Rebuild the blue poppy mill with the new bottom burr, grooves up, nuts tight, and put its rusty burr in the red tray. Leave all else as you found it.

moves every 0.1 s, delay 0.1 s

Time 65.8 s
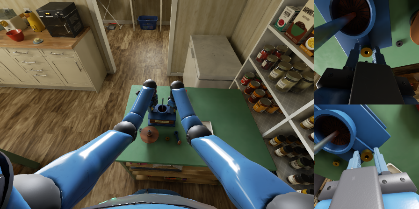C552 R527691383500600500582500557035e540626305 L488691386500600500430500429035e464626309

R500500499500556500481 L500499500500556500481
R500500500500539500500 L500499500500538500500
R500500500500520500500 L500500500500520500500
L500500500500508500500
hold
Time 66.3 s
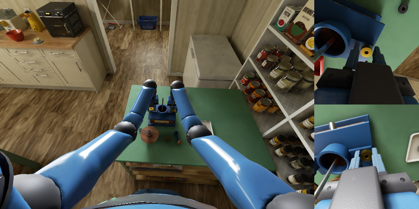C552 R527691383500600499599500489027e540626305 L488691386500600500400500492029e464626310

hold
hold
hold
R500499500500476500500 L500499500500475500500
R500499500500451501500 L500499500500450500500
R500499500500442501500 L500499500501442500500
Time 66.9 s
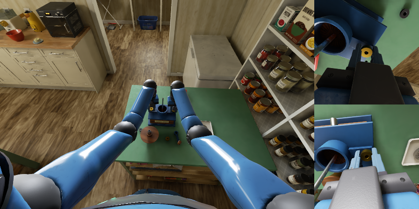C552 R527691383500600499599500514027e540626305 L488691386500600500405500468027e464626310

R500499500500441500500 L500499500501441500500
R500499500500440500500 L500499500500441500500
R500499500500441501500 L500499500500441500500
R500499500500441500500 L500499500500441500500
R500499500500441500500 L500499500500441500500
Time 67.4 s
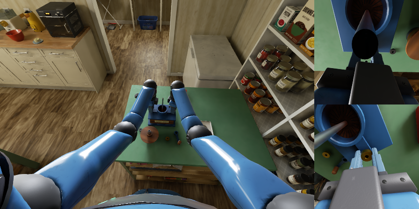C552 R527691383500600500531500595027e540626305 L488691386500600500487500401027e464626310

R500499499500441500500 L500499499501440500500
R500499499500441500500 L500499499501440500500
R500499499500440500500 L500499499500441500500
R500499499500440500500 L500499499500441500500
R500499499500441500500 L500499499500441500500
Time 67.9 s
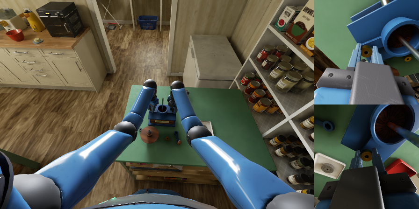C552 R527691383500600500428500569027e540626304 L488691386500600500584500446027e464626309

R500499499500444500510 L500499499500444500510
R500499499500461500508 L500499499500461500508
hold
R500499499500518500500 L500500499500517500500
R500499499500545500500 L500500499500545500500
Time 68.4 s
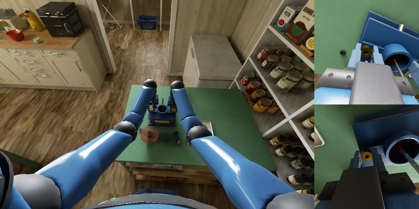C552 R527691383500600500402500520035e540626304 L488691386500600500600500499035e464626310

R500500499500557500500 L500499499500557500500
R500500500500559500500 L500499500500559500500
R500500500500559500500 L500500500500559500500
R500499500500559500500 L500500500500559500500
R500500499500559500500 L500500500500560500500
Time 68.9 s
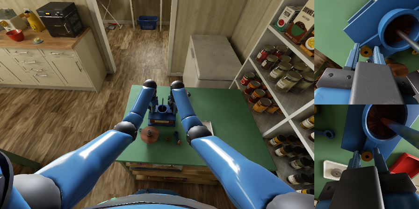C552 R527691383500600500474500597035e540626304 L488691386500600500544500410035e464626310

R500500499500559500500 L500499500500559500500
R500499500500559500500 L500499499500559500500
R500499500500559500500 L500499499500559500500
R500500500500559500500 L500500500500559500500
R500500499500559500500 L500500500500559500500
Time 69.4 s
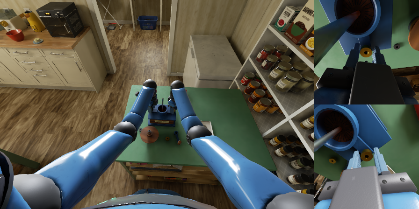C552 R527691383500600500576500566035e540626305 L488691386500600500438500422035e464626310

R500499500500559501500 L500500500500559500500
R500500500500556501481 L500500500500556500481
R500500500500539500500 L500499500500539500500
hold
R500499499500485500500 L500499499500485500500
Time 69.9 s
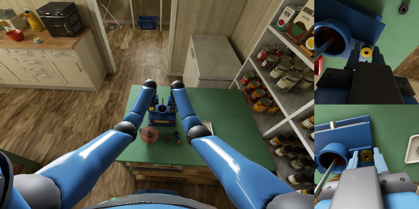C552 R527691383500600500600500492028e540626304 L488691386500600500401500489027e464626310

R500499499500460500500 L500499499500460500500
R500499499500449500500 L500499499501449500500
R500498499500447500500 L500499499501447500500
R500498499500447500500 L500499499500447500500
R500498499500447500500 L500498499500447500500
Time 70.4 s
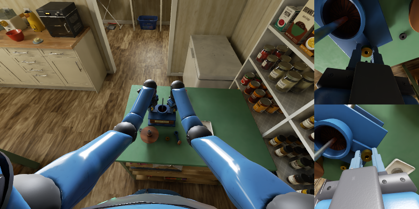C552 R527691383500600500569500573027e540626304 L488691386500600500446500416027e464626309

R500498499500447500500 L500498499500447500500
R500498499500447500500 L500498499500447500500
R500499500500447500500 L500499500500447500500
R500499500500447500500 L500499500500447500500
R500499500500447500500 L500499500501447500500
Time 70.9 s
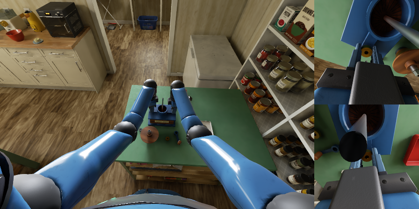C552 R527690383500600500485500599027e540626305 L488690386500600500533500406027e464626310

R500499499500447500500 L500499499501447500500
R500499499500447500500 L500499499500447500500
R500499499500447500500 L500498500500447500500
R500499500500447500500 L500499500500447500500
R500499500501451500500 L500499499500451500500
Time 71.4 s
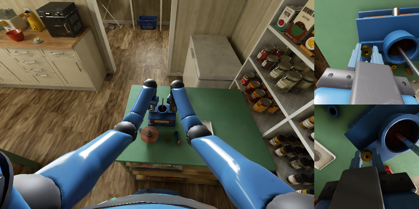C552 R527690383501600500405501531027e540626305 L488690386499600500599501487027e464626310

R500499500501469500500 L500499499500469500500
R500499499500489500500
hold
hold
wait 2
R501492500500501500500 L500493500500499500500
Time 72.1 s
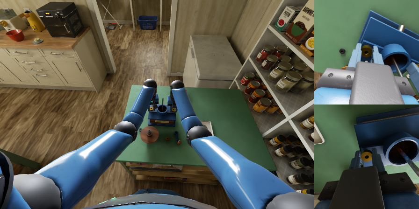C552 R527690383501600500400500504027e540627304 L488690386499600500599501515027e464626310

R504485498500505500500 L496486498500496500500
R516486493500521500500 L482485492500485500500
R529491487500537500500 L467491485500472500500
R532500486500546500500 L462508483500461500500
R529510487499549500500 L465526484500455500500
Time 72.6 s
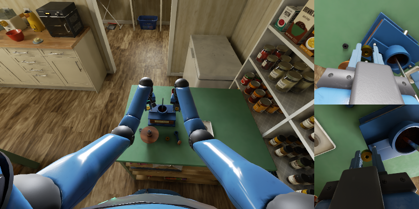C552 R535685380500600501409500542027e545632299 L478685382500600500590500544027e458633303

R523522490499550500500 L473541489500454500500
R518530494500550499500 L482550493500457500500
R514537495500550499500 L490549496500468501500
R510540496500548500500 L496541497500481501500
R507540497500538500500 L499527499501492500500
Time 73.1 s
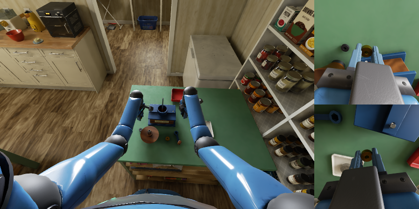C552 R546700375501600499481501598027e550635296 L467709377500600498537502593027e454636300

R505537498500526500500 L499515500501498500519
R502527499501513500500 L500506500
R500516499501504500519 L500501500
R499507499
hold
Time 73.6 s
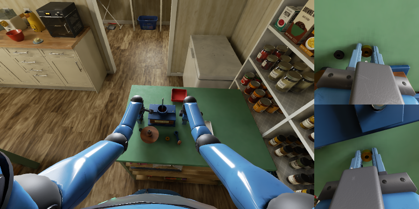C552 R548715374500600499514501599027e550633299 L467715377500600499533501594027e454636301

R500501500
L500500500
hold
hold
hold
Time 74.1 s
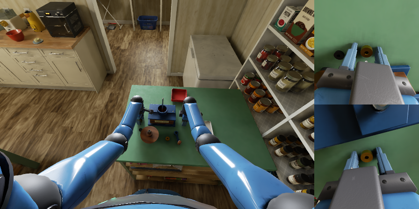C552 R548716374500600499514501599046e550633299 L467715377500600499533501594046e454636301

hold
hold
L500491500
L501481500501502499540
L502471496504509498540
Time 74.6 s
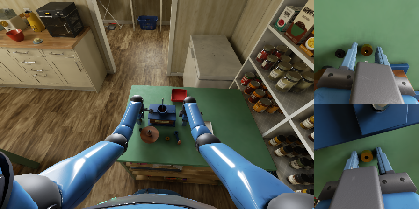C552 R548716374500600499514501599046e550633299 L467713377500600500534500594046e454636301

L504463491508518497540
L506458488511525497540
L507455486515531499534
L509454484519536500500
L517455486522541502500
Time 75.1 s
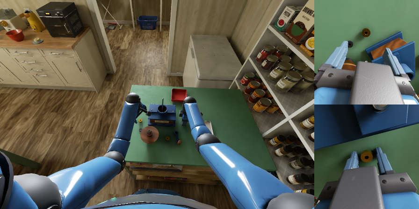C552 R548716375500600499514501599046e550633299 L470688371509597523575478563094e451648281

L526457489525545505500
L538467496528545509500
L550478504531543513500
L556490511530539515500
L555499515527532515500
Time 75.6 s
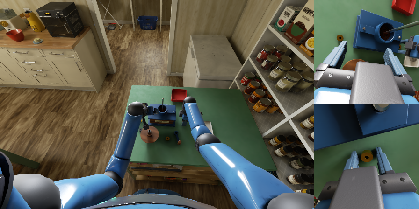C552 R548716375500600499514501599046e550633299 L492673370524579556596486478094e452652266

L540507515519520510500
L520511514509509504500
L507509509
hold
L500500500
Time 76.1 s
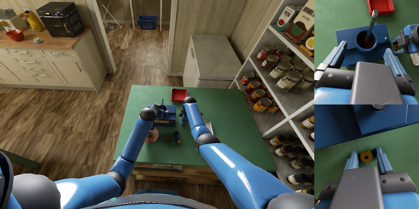C552 R548716374500600499514501599046e550633298 L503677376529571565591501459094e454652266

hold
hold
L502503503
L503507507
L505512512
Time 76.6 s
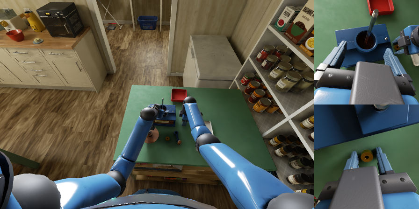C552 R548716375500600499514501599046e550633299 L504678377529571565591500459094e454652268

L507518517
L508519518
L508517516
L506513513
L504509509500500500466
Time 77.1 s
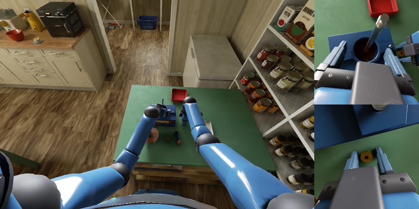C552 R548716374500600499514501599046e550633299 L508687386529571564591500459094e458649275

L502505504
L501501501
L500500500
hold
hold
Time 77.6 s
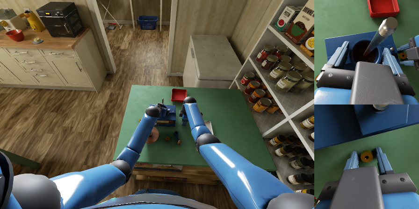C552 R548716375500600499514501599046e550633299 L509689387529571564591500459075e458648277

hold
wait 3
L500493500
L500486500
L501472500
L500460499
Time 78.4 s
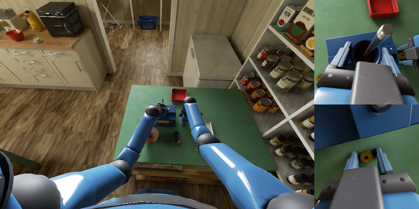C552 R548716374500600499514501599046e550633298 L508686387529571564591500459073e458648277

L500452499
L500450499
L500449500
L500449500
L500451500
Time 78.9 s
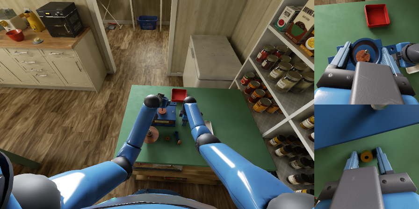C552 R548716374500600499514501599046e550633299 L508663387529571564591500459073e460647280

L501454500
L500465500
L500477499
L500488499
hold
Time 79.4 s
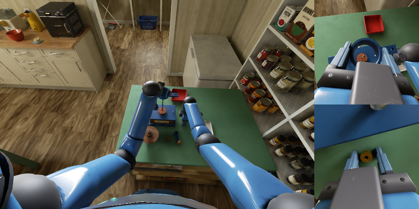C552 R548716374500600499514501599046e550633298 L508643387529571564591500459073e463643287

hold
R500491499 L493498500500499500500
R498483499501501500532 L485498501500497500500
R492476496504507501500 L474497501500495500500
R485471491508513503500 L465497502500494500500
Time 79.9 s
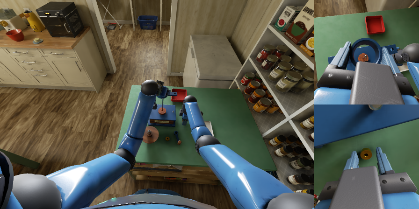C552 R547711374500600501516499599046e549636294 L504643388527571565592500461073e461643287

R479469488513519506500 L458498503500492500500
R473470485516526509500 L451498503501490500500
R468471486518530513500 L447497503501490500500
R465470490518530516500 L449498504500491500500
R463469496517530519500 L458498504500492500500
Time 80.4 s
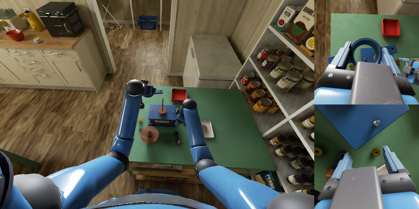C552 R533695368491595530559481579078e548650270 L479643391516571568597500477073e453645286

R462469503517529521500 L472498503501494500500
R462470508516527523500 L485498501501497500500
R462473513515525524500
R469483514512519520500 L500498499
R482498513506509511500
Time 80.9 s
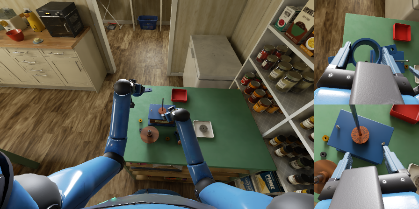C552 R513679372480574564594496534078e546652259 L468643392511571570599500484073e451646285

R493506510502502504500
R498504506
hold
hold
hold
